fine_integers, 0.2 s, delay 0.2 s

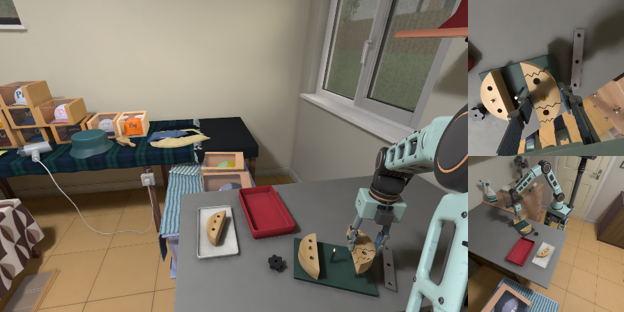R 491 -217 1069, 0 -1 -100, -18 -98 1, 53. Base. Camera 11 140 1602, 89 5 -46, 6 -100 0
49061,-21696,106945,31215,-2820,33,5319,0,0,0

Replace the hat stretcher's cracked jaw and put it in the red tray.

54525,-15071,109588,31336,-1114,69,4415,0,12,1
